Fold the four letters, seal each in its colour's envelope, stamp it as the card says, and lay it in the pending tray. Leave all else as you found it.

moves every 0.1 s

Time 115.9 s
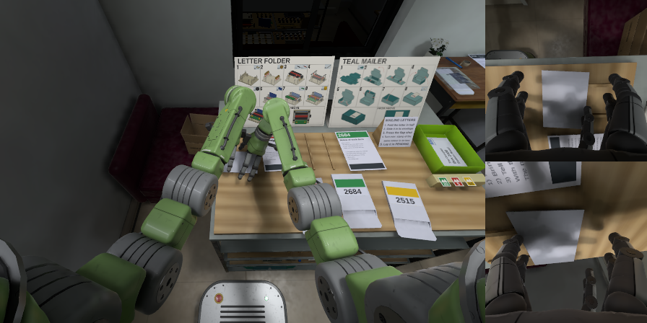C555 R502670363462592490500489401126t519426647i518574647m482574647r482426646e539614293 L483664371477597498504503600126t518574646i518426646m482426647r482573647e471606299 E500555

hold
R500499498
hold
hold
R505500494
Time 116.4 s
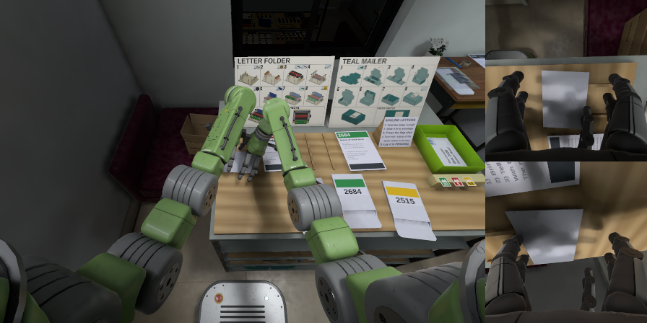C555 R502670363462592490500489401126t519426647i518574647m482574647r482426646e539614293 L483664371477597498504503600126t518574646i518426646m482426647r482573647e471606299 E500555

R509500489500501500500
R511501488500502500500
R510502490
R507505493
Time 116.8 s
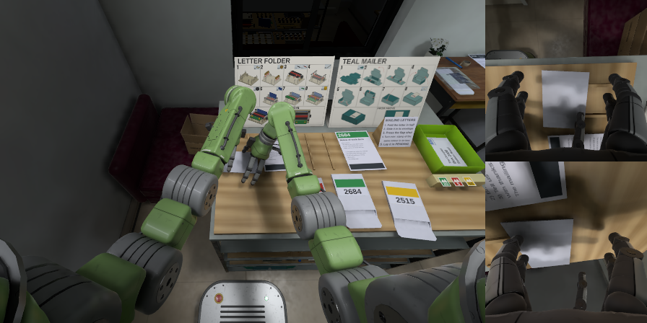C555 R506671359462592490498489401126t519426647i518574647m482574647r482426646e541617289 L483664371477597498504503600126t518574646i518426646m482426647r482573647e471606300 E500555

R503506497
hold
R500501499
hold
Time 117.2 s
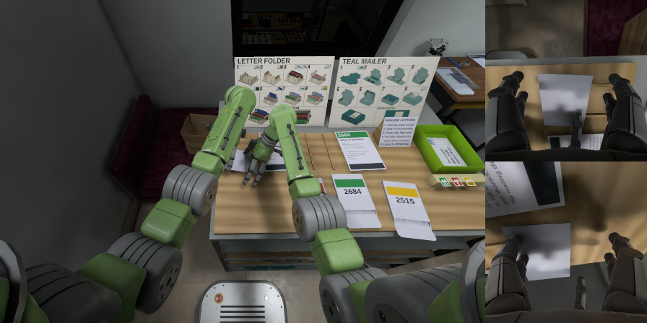C555 R507672359462592491498489401126t519426647i518574647m482574647r482426646e542618288 L483664371477597498504503600126t518574646i518426646m482426647r482573647e471606300 E500555

hold
hold
L503504498t500494500i500506500m500505500r500495500
L505509497
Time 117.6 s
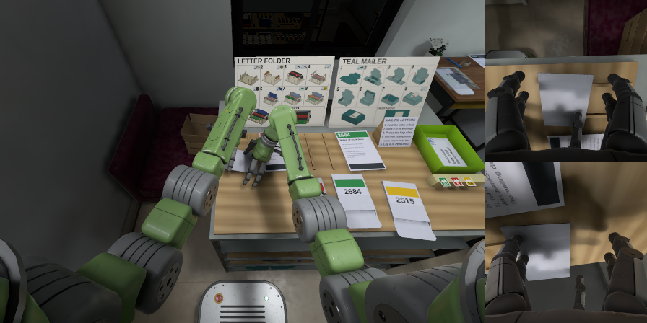C555 R507672359462592491498489401126t519426646i518574647m482574647r482426646e542618288 L484666371477597498504503600125t518571647i518430647m482429647r482570647e472606300 E500555

L506512497t500495500i500505500m500505500r500496500
L504511497500501499500t500496500i500503500m500504500r500496500
Rt500501500 L501510498t500498501i500505501m500504501r500496501
L498509498t500495502i500511502m500510502r500490502
